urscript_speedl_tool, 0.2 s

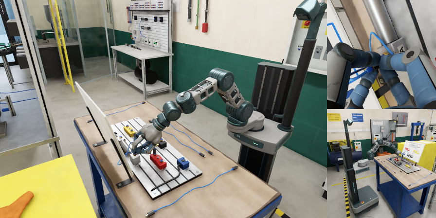R -133 617 832, -64 77 -6, 58 44 -69, 4, tips 0 -14 153, 6 0 152, 0 9 153, -20 0 157. Base. Camera 706, 0 43 90, 100 1 0

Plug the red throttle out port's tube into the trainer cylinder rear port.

speedl(in_tool([0.017, 0.017, 0.021, 0.00, 0.00, 0.00]), a=5)
rq_move(255)
set_thumb([0.000, 0.000, 0.000])
set_index([0.000, 0.000, 0.000])
set_middle([0.000, 0.000, 0.000])
set_ring([0.000, 0.000, 0.000])
set_base([0.000, 0.000, 0.00])
